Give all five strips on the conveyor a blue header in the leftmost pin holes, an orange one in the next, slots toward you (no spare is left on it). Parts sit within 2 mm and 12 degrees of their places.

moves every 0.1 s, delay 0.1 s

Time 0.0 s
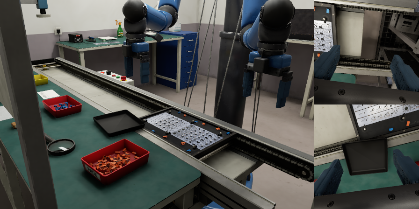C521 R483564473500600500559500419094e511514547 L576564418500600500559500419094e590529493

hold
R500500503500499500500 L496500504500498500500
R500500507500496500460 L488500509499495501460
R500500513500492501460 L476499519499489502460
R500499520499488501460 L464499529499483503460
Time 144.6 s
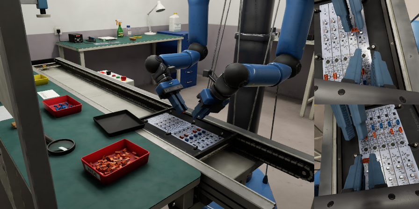C521 R526597476550564442424500435013e551555569 L535598469459578547585514551021e622556489

L485500510509487493500
L492500507503495498500
L497500504
hold
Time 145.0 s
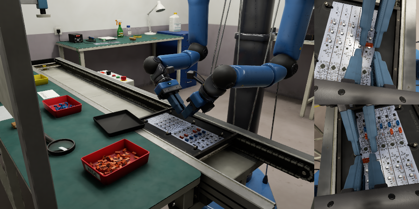C521 R526597477550564442424500435013e551555569 L529598472458577549576500565021e620555488

L500499500500500500500
hold
L500500500
hold
L499501501
L498501503
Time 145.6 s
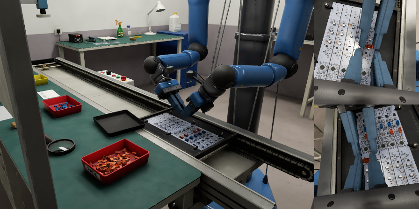C521 R526597476550564442424500435013e551555569 L529598473458577549576500565021e620555488

L498501503
L499501503
L499501502500499500479
hold
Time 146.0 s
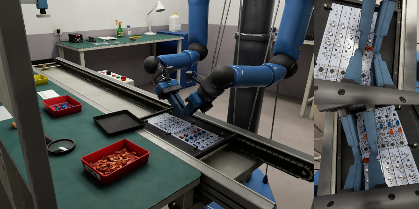C521 R526597476550564442424500435013e551555569 L528599474458577549576500565021e620555488

hold
L500499500
hold
hold
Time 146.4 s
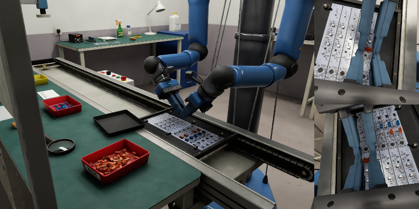C521 R526597476550564442424500435013e551555569 L528599474458577548575500566013e620555489

R500500500500500500517
hold
hold
hold
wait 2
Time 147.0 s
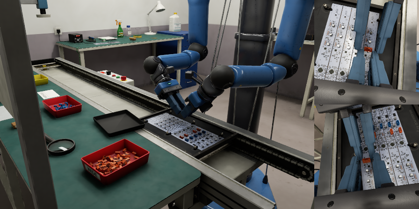C521 R526597476550564442424500435030e551555569 L528599474458577548575500566013e620555489

hold
R499499501 L501500499500501500500
R498497503500499502500 L502500497499502500500
R496496504498495508500 L502500495495504501500
R494496506495489514500 L502500492491508503500
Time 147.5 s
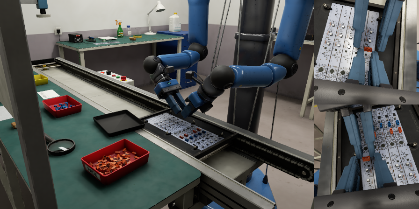C521 R525596477549565442425498433030e552555569 L528599473458577548577501564013e620555488

R493496508493480522500 L502501489485515504500
R492496508492473530500 L501501486480521504500
R491497508492468533500 L500502484477525504500
R491498508493466532500 L499502484476528504500
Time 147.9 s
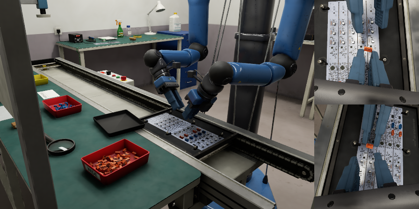C521 R522595480542574448451471418030e551555569 L529599469463584539587517545013e619555488

R491497508495464531500 L499501484477530503500
R491497508496462530500 L499501484477531501500
R491497508498461528500 L499502484478531499500
R491497508499460527500 L500502483479531497500
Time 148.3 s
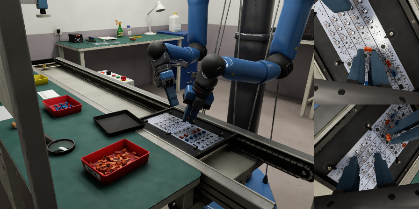C521 R518594484528588461518455412030e550555569 L529600461473594522596529495013e614555486

R491497508501458525500 L499501483480532496500
R491498509503458524500 L499502485481532495500
R491498509505457522500 L500504487484527494500
R491497508507457520500 L500505489488522494500
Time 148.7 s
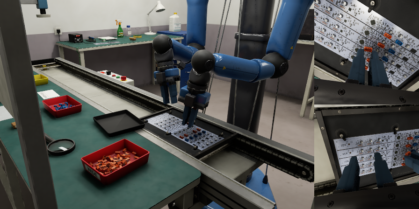C521 R514593487512596475579475444030e548556568 L528601454485599502582514444013e610554485

R492497507508459518500 L500506493493515496500
R493498507509462515500 L500507496496508498500
R494498506508472510500 L500506498498504499500
R496499503505482506500 L500504500
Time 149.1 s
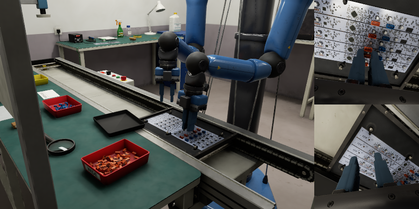C521 R510591491496599489600504501030e547556566 L528604451491599492566501425013e608553485

R498499502503491503500
hold
R500500500 L500500500
hold
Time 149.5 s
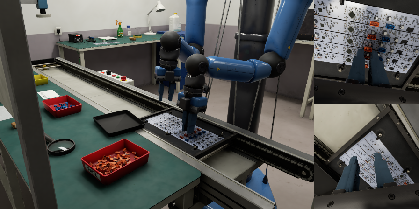C521 R509591492492599494598509518030e546556565 L528605451491599492565500424013e608553485

hold
L500501499
L500502499
L500502499
hold
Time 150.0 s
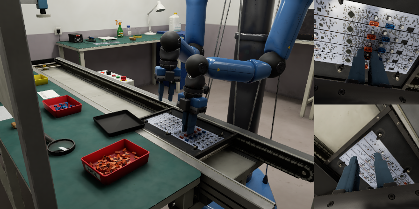C521 R509591492492599493598509518030e546556565 L528606450491599492565500424013e608553485

L500501499
hold
L500501500
L500502500
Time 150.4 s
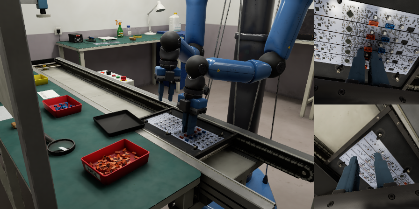C521 R509591492492599493598509518030e546556565 L528606450491599492565500424013e608553485

hold
hold
L500500500
L500499501
L500498501
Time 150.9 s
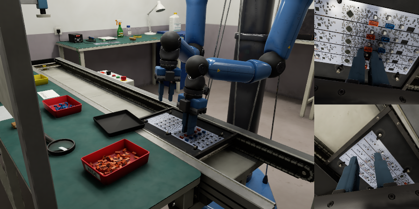C521 R509591492492599493598509518030e546556565 L528606450491599492565500424013e608553485

L499498501
L500499501
hold
L501501500
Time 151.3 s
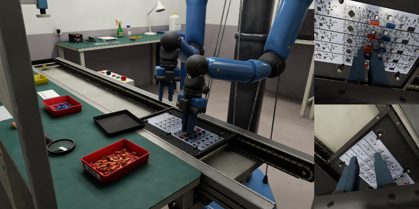C521 R509591492492599493598509518030e546556565 L528606450491599492565500424013e608553485

L501501499
L500501499
L500501499
L500501500
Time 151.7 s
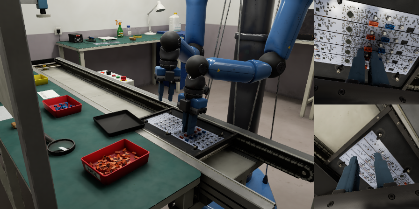C521 R509591492492599493598509518030e546556565 L528606450491599492565500424013e608553485

L500501500
L500501500
hold
hold
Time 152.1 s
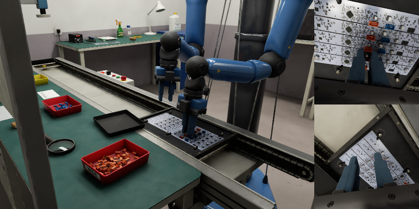C521 R509591492492599493598509518030e546556565 L528607450491599492565500424013e608553485

L500500500500499500510
L500500500500499500503
hold
L500498500
L500496500
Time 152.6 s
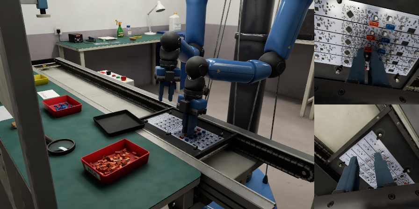C521 R509591492492599493598509518030e546556565 L528607450491599492566500425016e608553485

L501490501
R500500500500500500540 L505484502499500500540
R500499500500500500540 L515476506499500501540
R501499500500500500540 L526469510498500502540
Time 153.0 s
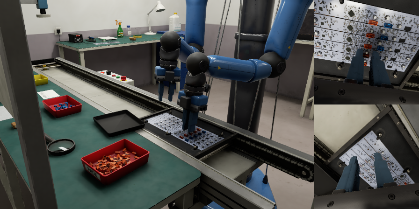C521 R509591492492599494598509518030e546556565 L529603450491599491566500425016e608553485

R501499500499500500540 L536465513497500503540
R501500500500500500540 L540465515497500504540
R500500501500500500527 L533473513498500503540
L521483508499500501531
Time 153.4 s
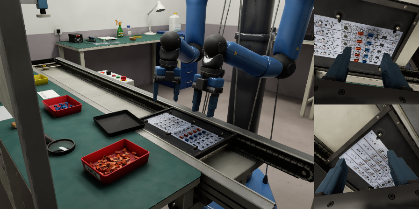C521 R509591492492599493598509518081e546556565 L543588456486598488566500425063e622556491

L510492504
L503498501500500500500
hold
hold
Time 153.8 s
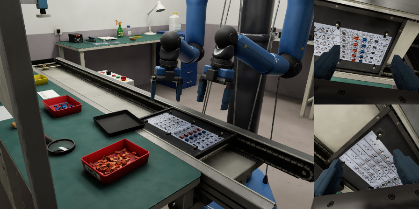C521 R509591492492599493598509518094e546556565 L549583458484598487566500425094e627556493

hold
hold
hold
hold
